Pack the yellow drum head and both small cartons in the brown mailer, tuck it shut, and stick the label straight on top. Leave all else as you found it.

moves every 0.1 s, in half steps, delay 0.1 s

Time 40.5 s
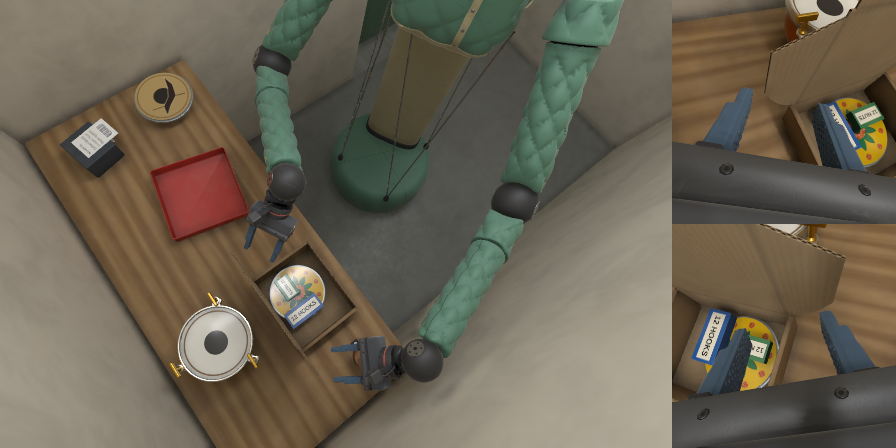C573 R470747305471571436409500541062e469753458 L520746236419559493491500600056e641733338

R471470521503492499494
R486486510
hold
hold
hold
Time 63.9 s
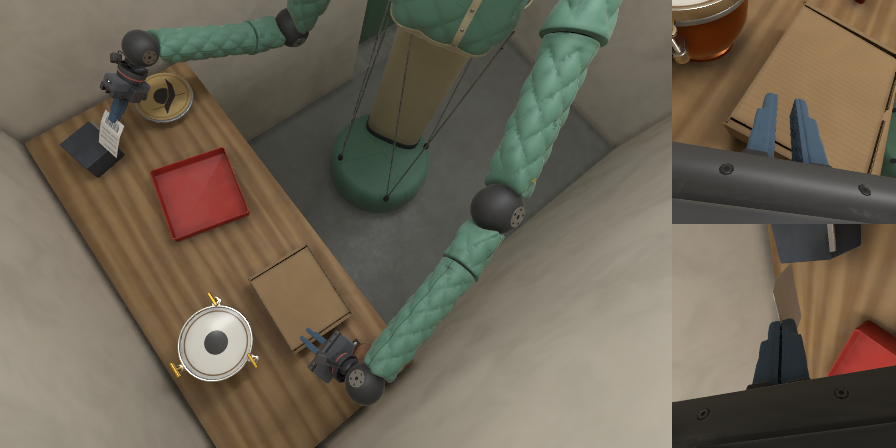C573 R373751393453568444545573551000e488766495 L503764253441564548563499578014e614706324

R594474440522500483500e485496443
R596474434520500482500e488496437
R596476434517500483500e493496435
R596480434514500486500e500498434
R592482434511502489500e506498434
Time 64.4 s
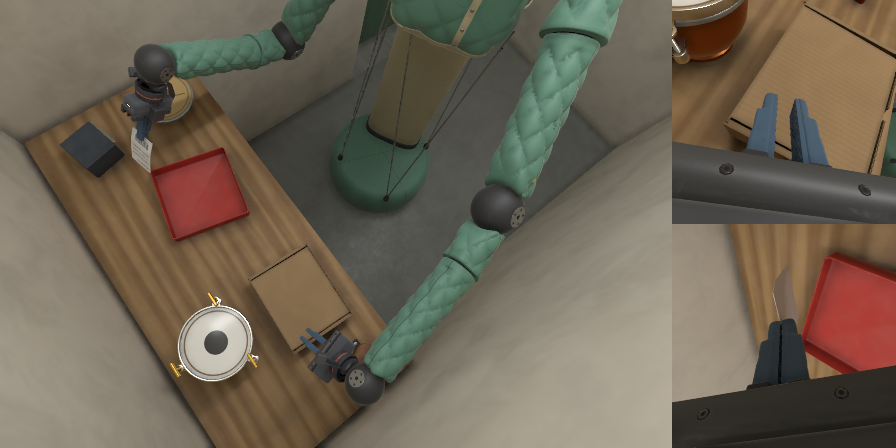C573 R397744377464583457555556562000e486766480 L503764253441564548563499578014e614706324

R592484433510502491500e511500431
R592486433507502492500e520500431
R593488431507502494500e526502433
R591490430503504497500e531500435
R591494430500504500500e537502441
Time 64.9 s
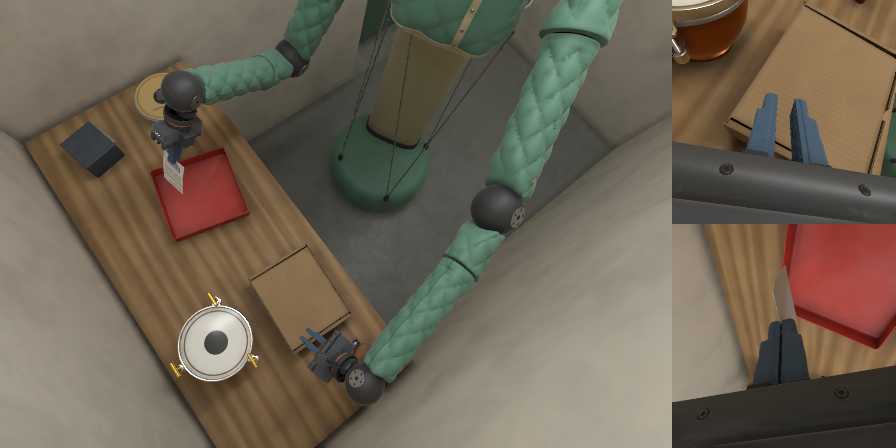C573 R420740358469588464560547564000e492766464 L503764253441564548563499578014e614706324

R589496429497504501500e542504446
R590498427495504502500e545504449
R588502427493506506500e548504454
R586504426493506508500e550504459
R584506427490506509500e552504464
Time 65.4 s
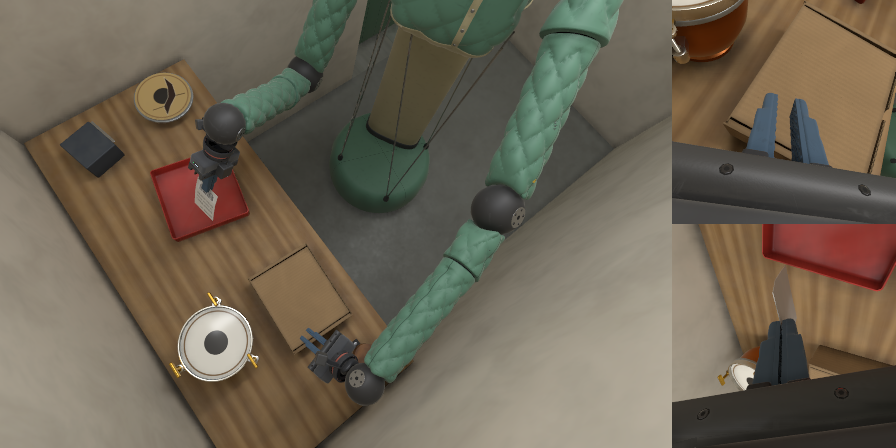C573 R443740339464586463562551560000e504767452 L503764253441564548563499578014e614706324

R584510425487506512500e555506469
R582514426486508514500e555506474
R582516426485508516500e554504476
R580518426485508518500
R579524428486508520500
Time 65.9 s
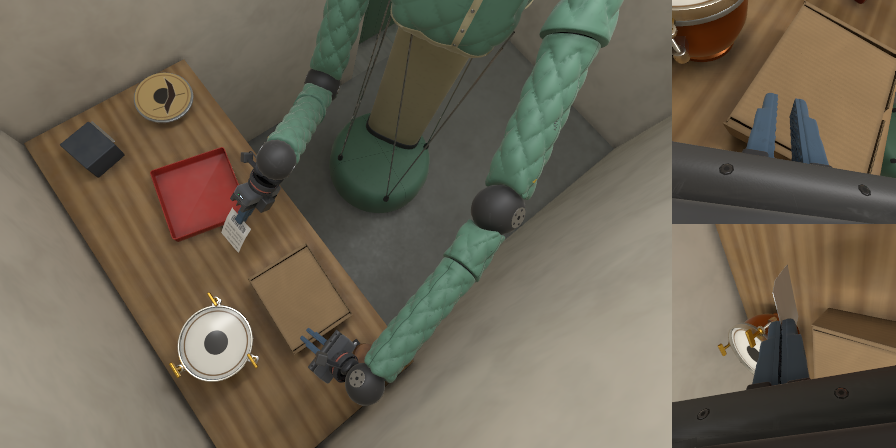C573 R465743319452576457559565549000e519769446 L503764253441564548563499578014e614706324

R577524429486508520500
R578526425484508520500
R575528426484508520500
R577532427486508520500
R577534429487508518500
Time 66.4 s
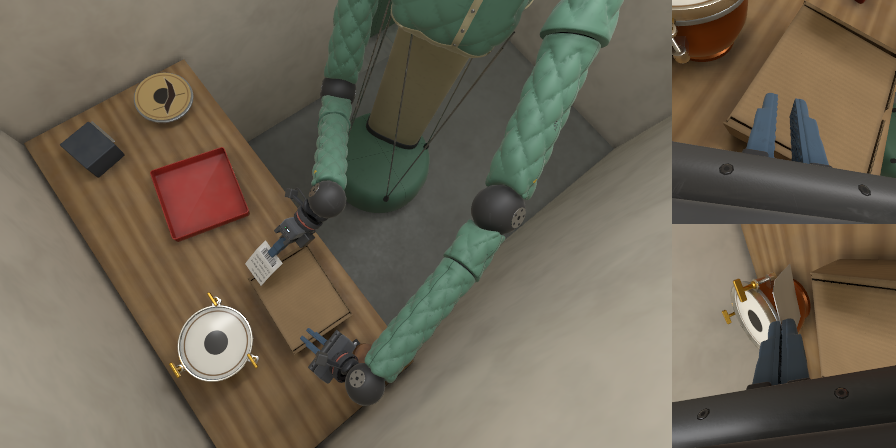C573 R485750299436560453549580535000e530768439 L504764253440564548563499578014e614706324

R575536428490506515500
R568534434491504512500
R554526448495502509500
R539518466e502486467
R519508484e487490478
